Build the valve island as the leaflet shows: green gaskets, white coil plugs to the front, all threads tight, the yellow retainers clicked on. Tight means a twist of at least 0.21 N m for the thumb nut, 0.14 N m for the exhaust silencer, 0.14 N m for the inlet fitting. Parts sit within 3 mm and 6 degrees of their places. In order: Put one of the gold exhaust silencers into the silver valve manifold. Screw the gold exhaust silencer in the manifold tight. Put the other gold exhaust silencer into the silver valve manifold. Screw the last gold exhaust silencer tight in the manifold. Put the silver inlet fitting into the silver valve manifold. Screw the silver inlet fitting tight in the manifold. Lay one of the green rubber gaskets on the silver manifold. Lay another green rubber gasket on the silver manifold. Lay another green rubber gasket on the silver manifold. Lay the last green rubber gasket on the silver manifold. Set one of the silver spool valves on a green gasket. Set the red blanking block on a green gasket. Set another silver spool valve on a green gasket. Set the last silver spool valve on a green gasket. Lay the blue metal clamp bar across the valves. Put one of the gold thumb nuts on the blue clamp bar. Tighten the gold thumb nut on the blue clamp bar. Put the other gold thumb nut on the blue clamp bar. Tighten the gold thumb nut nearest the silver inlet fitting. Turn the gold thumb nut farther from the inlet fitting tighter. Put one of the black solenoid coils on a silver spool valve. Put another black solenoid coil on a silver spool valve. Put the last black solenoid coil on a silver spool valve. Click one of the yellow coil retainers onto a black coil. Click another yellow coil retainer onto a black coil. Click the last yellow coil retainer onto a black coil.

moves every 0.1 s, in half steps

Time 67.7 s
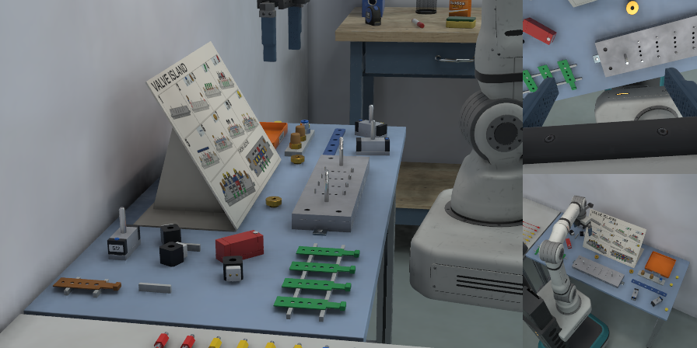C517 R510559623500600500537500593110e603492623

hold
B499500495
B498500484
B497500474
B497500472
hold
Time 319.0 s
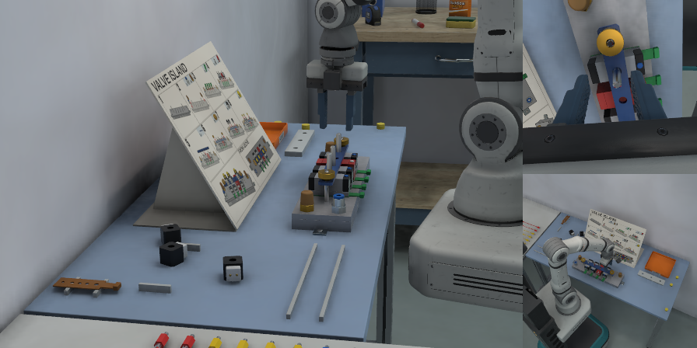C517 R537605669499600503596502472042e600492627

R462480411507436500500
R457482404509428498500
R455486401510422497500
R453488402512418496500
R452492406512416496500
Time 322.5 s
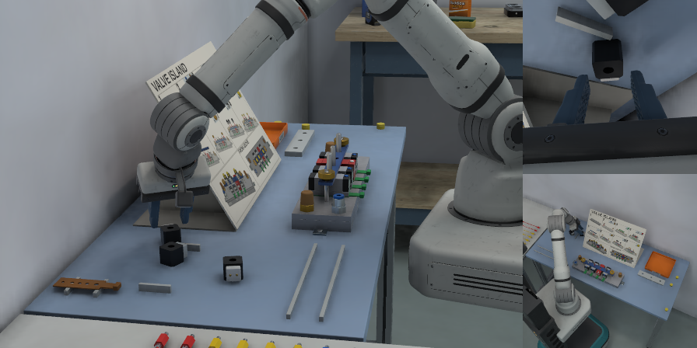C517 R460626599484587547405500468042e540520598

R500540500
R503532500
R500520500
R500510500
R500506500500500500460
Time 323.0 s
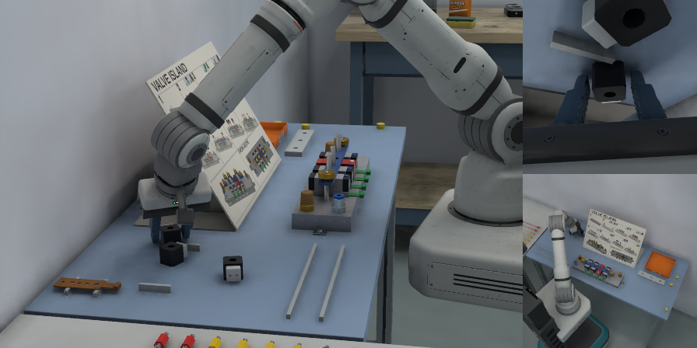C517 R460632599484586548405500468042e537523597

R500502500500500500460
R500500500500500500460
hold
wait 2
R503496500
R506478501498502501500
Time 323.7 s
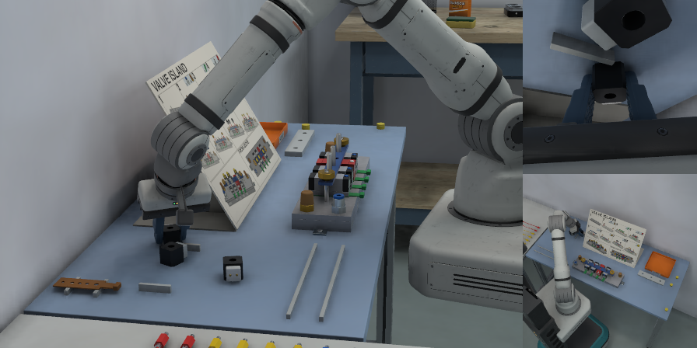C517 R460632599484586548405500468029e537523597

R513458500497506500500
R526440501494512502500
R544434502490522503500
R568432504486534505500
R585436506484544505500
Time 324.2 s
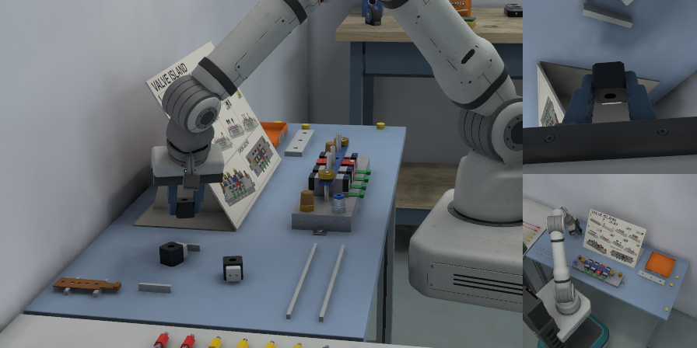C517 R469618600488589543402496482029e547513601

R594444509481554505500
R601450514480562503500
R605458519480570500500
R607462525480576497500
R602468535484580495500
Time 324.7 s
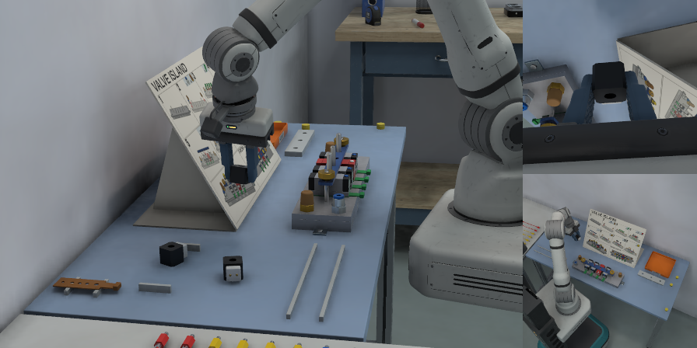C517 R494606604506596529407494537029e566501610

R598472543487584492500
R593478553492586489500
R587480562495584486500
R580484572498582484500
R574488582501578482500
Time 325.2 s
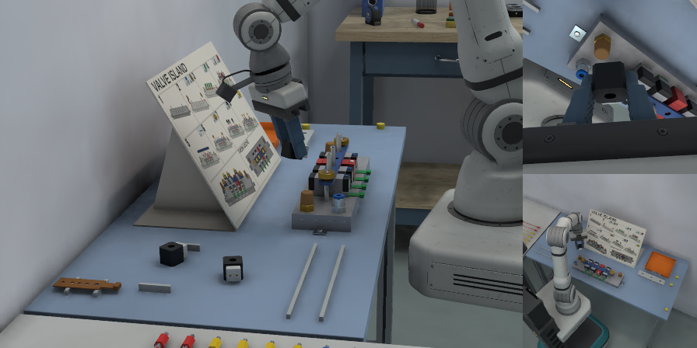C517 R517601618528596509455505589029e579495620

R568492586504572479500
R562494588507564477500
R554496585509556478500
R546498578507546480500
R538502567508536484500
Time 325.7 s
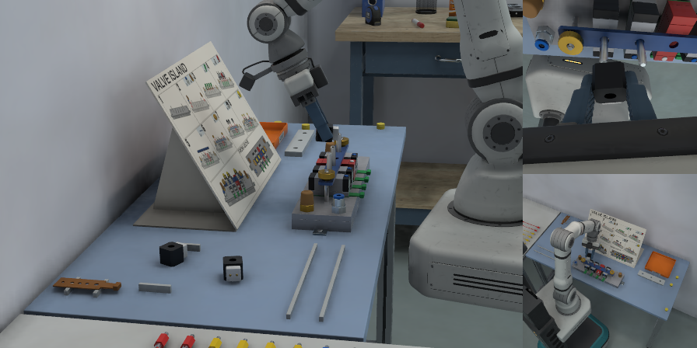C517 R532599638545589493508504600029e581495628

R527504552506526488500
R516504531504516492500
R507502512502506496500
R501500502
hold
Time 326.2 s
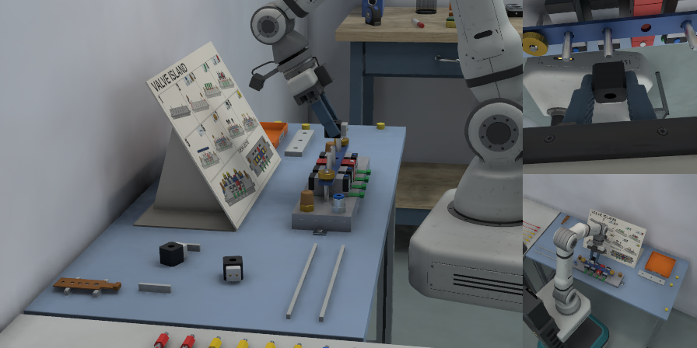C517 R536600646549587489521500598029e579495630

hold
R497510500502498509500
R496518501503498518500
R497520500504500515500
R500516500
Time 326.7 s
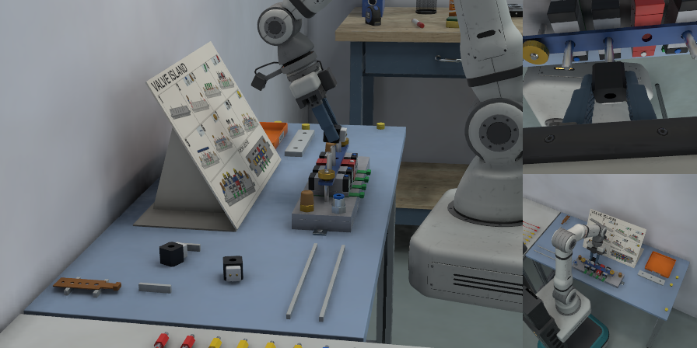C517 R535603646542590491520500598029e582495630

R500512500501500502500
R500508500
R500508500
R500510500
R500516500
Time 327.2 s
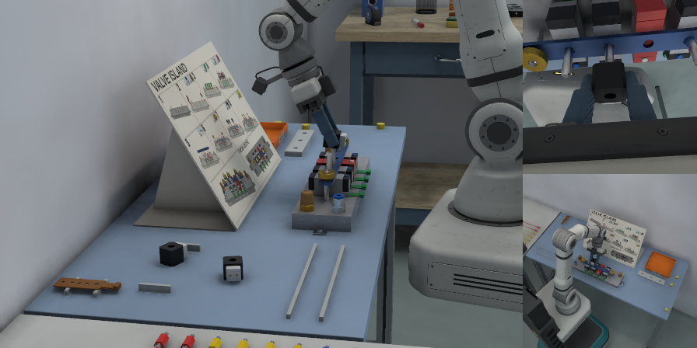C517 R535605646542591492520500598029e581495630

R500528500
R500538500
R500548500
R500560500
R496502501500500500500
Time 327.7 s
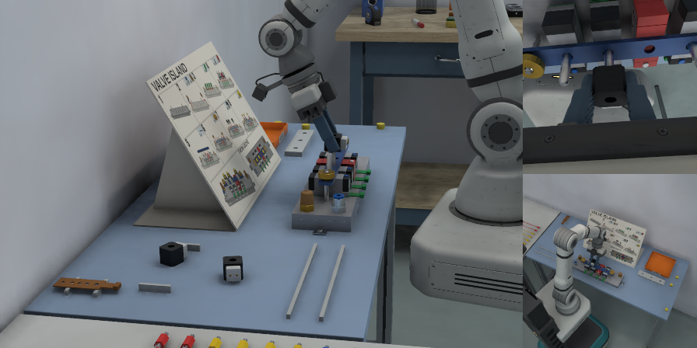C517 R535610646542590492520499598029e577496631

hold
R493466500
hold
hold
hold
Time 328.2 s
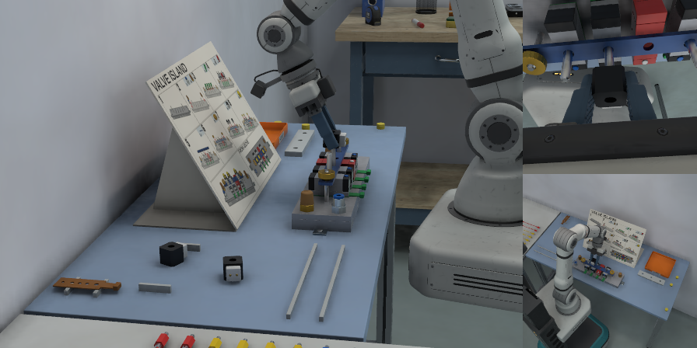C517 R535606646543590492520499598029e579495630

R496496501
R498492501500500500500
R504492499496500495500
R507496500496500491500
R506500501
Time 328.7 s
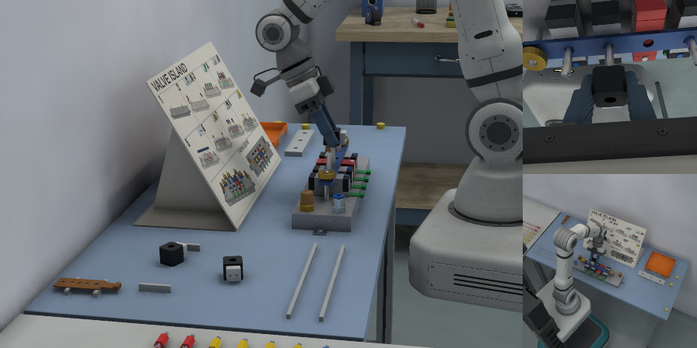C517 R535605646545589490520500598029e579496631

R503502500
R503502500
R500506500
R500506500
R500506500
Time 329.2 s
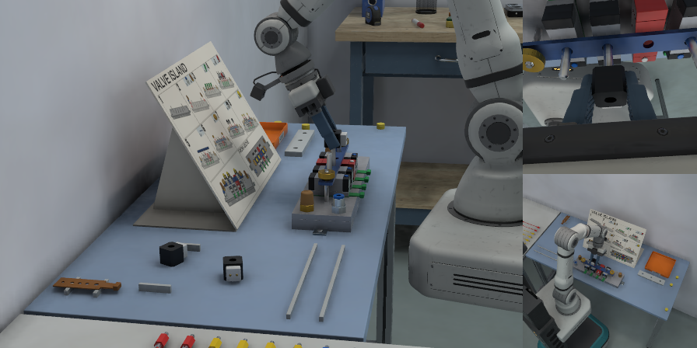C517 R535606646546588490520500598029e578496631

R500508500
R500510500
R500510500
R500508500
hold
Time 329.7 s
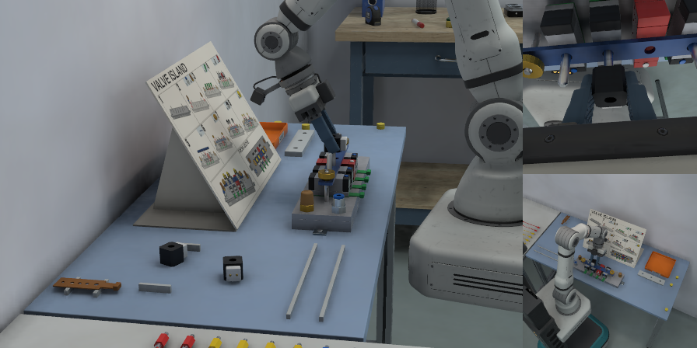C517 R535608646546588490520500598029e576496631

hold
R500500500
hold
hold
R500506500
R500514500
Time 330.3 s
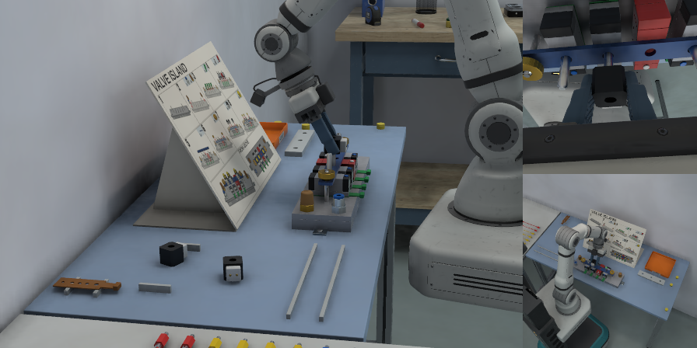C517 R535609646546588490520500598029e576496631

R500520500
R500522500
R500522500
R500520500
R500514500
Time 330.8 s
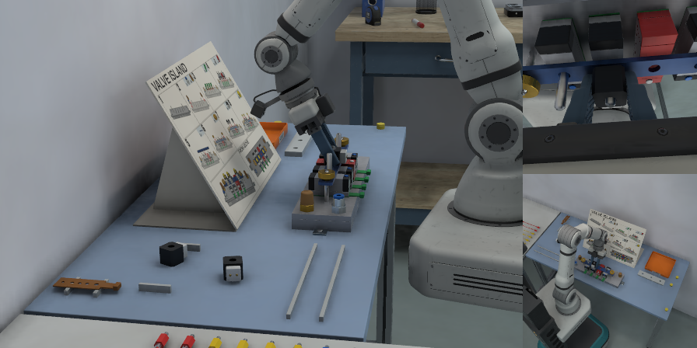C517 R535615646546588490520500598029e572498633

R500508500
hold
R500506500
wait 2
R500506500500500500510
R500506500500500500507
hold
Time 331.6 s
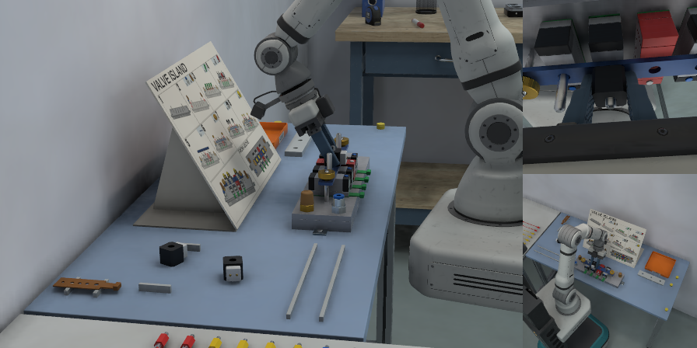C517 R535615646546588490520500598034e571498633

hold
R500496497
R500478497
R502458499
R500450500
